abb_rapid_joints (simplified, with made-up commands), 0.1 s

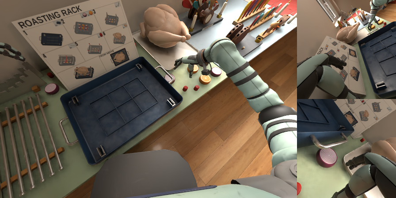R joints 40 50 -19 98 90 -82 9, 556 -240 48, 0 0 -100, 71 71 0, 80, tips 13 -7 104, 18 86 105, 3 86 105. L joints 17 81 21 109 137 -94 16, 442 362 253, -5 -19 -98, -76 64 -9, 81, tips 13 10 103, 18 -89 104, 3 -90 105. Torso joints 177. Base. Head -6 50. Camera 175 -8 513, 46 -7 -89, -11 -99 2
T_ROB_R: MoveAbsJ [39.8,50.2,-18.5,98.4,89.8,-82.4,9.0], v10, fine, tool0;
T_ROB_R: g_MoveTo 80.2;
T_ROB_R: Set_thumb [12.7,-6.7,104.4];
T_ROB_R: Set_index [17.7,85.8,105.3];
T_ROB_R: Set_middle [3.5,86.2,105.2];
T_ROB_L: MoveAbsJ [17.2,80.7,21.3,108.6,137.4,-94.3,15.9], v10, fine, tool0;
T_ROB_L: g_MoveTo 80.6;
T_ROB_L: Set_thumb [12.7,10.4,103.3];
T_ROB_L: Set_index [17.8,-89.0,104.3];
T_ROB_L: Set_middle [3.4,-89.5,105.2];
Set_torso [177.0];
Set_base [0.0,0.0,0.0];
Set_head [-6.4,50.3];

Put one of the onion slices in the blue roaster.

T_ROB_R: MoveAbsJ [39.8,50.1,-18.6,98.8,89.4,-82.4,10.3], v20, fine, tool0;
T_ROB_R: Set_thumb [12.7,-6.9,104.8];
T_ROB_R: Set_index [17.8,85.3,105.3];
T_ROB_R: Set_middle [3.4,86.0,105.2];
Set_base [0.0,0.1,0.0];
